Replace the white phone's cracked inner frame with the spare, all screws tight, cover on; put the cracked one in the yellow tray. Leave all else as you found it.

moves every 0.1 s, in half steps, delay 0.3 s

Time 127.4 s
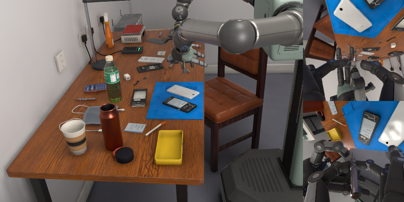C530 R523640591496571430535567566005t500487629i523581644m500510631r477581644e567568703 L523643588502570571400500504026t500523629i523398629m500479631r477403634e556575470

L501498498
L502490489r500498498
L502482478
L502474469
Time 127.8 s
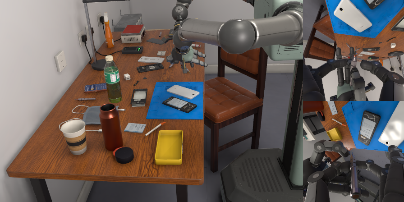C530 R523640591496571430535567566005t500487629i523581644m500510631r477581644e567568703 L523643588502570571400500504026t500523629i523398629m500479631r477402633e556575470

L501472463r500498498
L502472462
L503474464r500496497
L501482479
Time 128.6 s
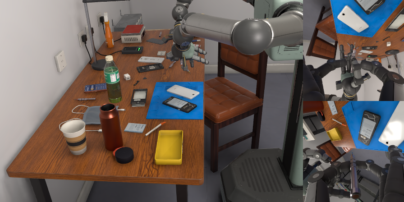C530 R523640591496571430535567566005t500487629i523581644m500510631r477581644e567568703 L523635577502570571400500504026t500523629i523398629m500479631r477402633e564573462

Lr500497498
hold
L503500502r500496496
Lr500498498
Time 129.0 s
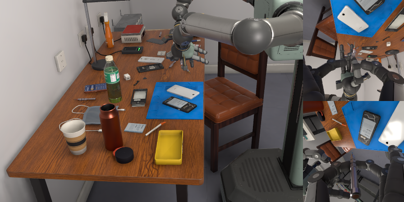C530 R523640591496571430535567566005t500487629i523581644m500510631r477581644e567568703 L523635577502570571400500504026t500523629i523398629m500479631r477400632e564573462

hold
hold
R502506520512522500500 L502498466486500503500e509480496
R502514540525542496500 L500498433475498506500e523462493
R501516549529550494500 L500494421470498508500e524464491
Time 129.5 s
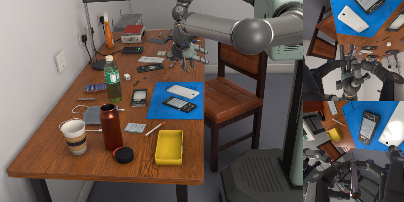C530 R523640591496571430535567566005t500487629i523581644m500510631r477581644e567568703 L523635577502570571400500504026t500523629i523398629m500479631r477398629e564573462

R500518547528550491500 L502496422470498508500e519472495
R497518547529552487500 L498498422470498508500e518472497
R495518548525550485500 L498498422468498507500
R495518548525550482500 L499496423468498507500
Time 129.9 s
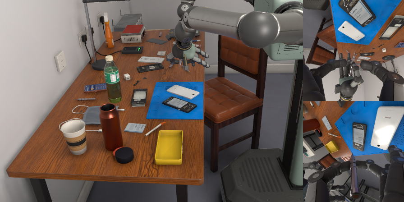C530 R523644599480582446556554562005t500487629i523581644m500510631r477581644e568562702 L523635564498582558400496503026t500523629i523398629m500479631r477398629e570566460

R497518547525550482500e476468451 L501498424470496508500
R497518547523552481500e477470452 L501498424470496508500
R496518546520552477500 L499498423468498507500
R494518550517550475500 L499498423468498507500
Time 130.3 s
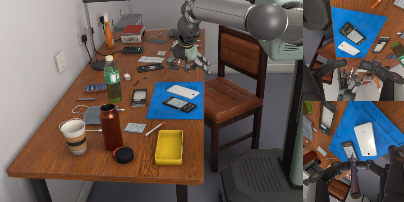C530 R521648610476593471582535544005t500487629i523581644m500510631r477581644e565555694 L522635546492592539400491503026t500523629i523398629m500479631r477398629e574562459

R494518550515550474500 L498498425470498508500e508478507
R494520550514550473500 L500498426470496508500e513466510
R496518546510546476500 L501496431471496506500e510466511
R499510530506528485500 L502498457482498503500e502482508
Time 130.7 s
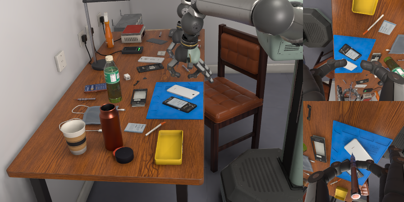C530 R520653621486599492598515512005t500487629i523581644m500510631r477581644e560553687 L521635529486598517401486503026t500523629i523398629m500479631r477398629e577558458

R501502510503510495500
L502498501497500501500
Rt500521485m500466467
hold
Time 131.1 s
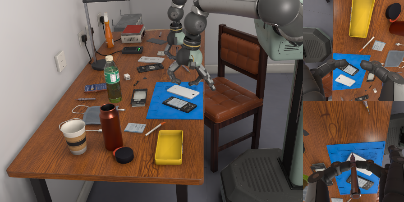C530 R519656629499600501599501486005t500487629i523581644m500510631r477581644e558555685 L521635516483598501402483504026t500523629i523398629m500479631r477398629e579553459

hold
hold
hold
hold
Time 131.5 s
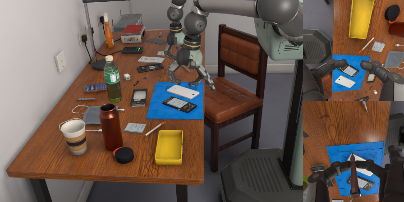C530 R520656629499600501599501486005t500487629i523581644m500510631r477581644e558554685 L521635516482598500402482504026t500523629i523398629m500479631r477398629e578553460

R502498501
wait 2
B500500504
B499500515
L502500501 B497501530
B495502545
B494502556
B493502565
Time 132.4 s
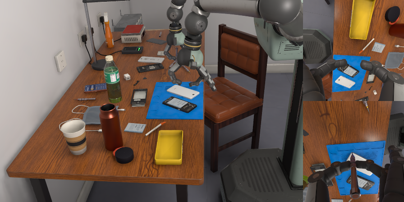C530 R518656626499600501599501489005t500487629i523581644m500510631r477581644e554554681 L523635513483598500402483501026t500523629i523398629m500479631r477398629e585553457

B493502570
B493502569
B493501566
B494501559
